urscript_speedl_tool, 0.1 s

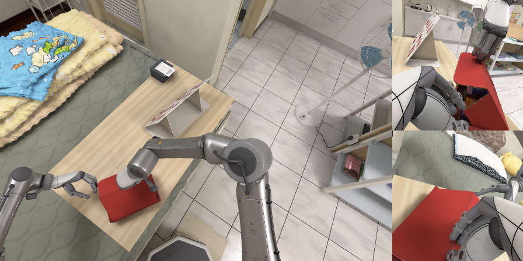R -167 823 138, 16 97 19, -90 22 -38, 16, tips 16 34 134, 25 66 135, 6 67 135, -11 67 131. L -364 879 95, 56 67 -48, -65 1 -76, 18, tips 16 -33 134, 25 -66 135, 5 -68 135, -12 -68 131. Base. Camera 1140, 10 90 43, 99 -11 0

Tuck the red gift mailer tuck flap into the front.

speedl(in_tool([-0.027, 0.012, 0.021, -0.02, 0.07, -0.01]), a=5) # right
rq_move(213) # right
set_thumb([0.000, 0.000, 0.000]) # right
set_index([0.000, 0.000, 0.000]) # right
set_middle([0.000, 0.000, 0.000]) # right
set_ring([0.000, 0.000, 0.000]) # right
speedl(in_tool([-0.035, -0.029, -0.110, -0.25, -1.05, 0.70]), a=5) # left
rq_move(214) # left
set_thumb([-0.002, -0.009, -0.007]) # left
set_index([0.000, 0.000, 0.000]) # left
set_middle([0.000, 0.000, 0.000]) # left
set_ring([0.000, 0.000, 0.000]) # left
set_base([-0.001, -0.001, -0.01])
